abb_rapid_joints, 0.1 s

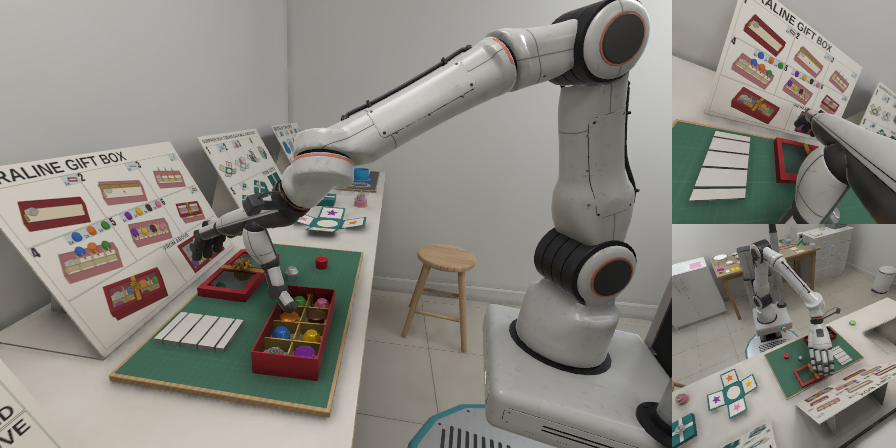R joints -30 9 110 -56 40 68, 629 241 42, 10 6 -99, 97 -24 8, 136, tips 21 -53 149, 30 184 147, 5 185 148, -18 186 143, -44 180 115. Torso joints 323. Base. Camera 280 673 358, 34 -88 -33, -93 -37 3
MoveAbsJ [-29.8,9.1,110.2,-56.5,39.8,67.8], vmax, fine, tool0;
g_MoveTo 136.3;
Set_thumb [21.4,-52.9,148.8];
Set_index [30.0,184.3,147.2];
Set_middle [5.4,184.8,148.5];
Set_ring [-18.0,185.9,143.3];
Set_little [-44.5,179.9,115.1];
Set_torso [323.2];
Set_base [0.0,0.0,0.0];

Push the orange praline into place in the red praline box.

MoveAbsJ [-29.8,9.3,110.4,-56.7,39.5,68.3], vmax, fine, tool0;
Set_thumb [21.8,-53.3,148.1];
Set_index [30.0,184.5,147.1];
Set_middle [5.4,184.9,148.4];
Set_ring [-17.9,186.0,143.3];
Set_little [-44.5,180.1,115.1];
Set_base [-0.2,0.0,0.0];
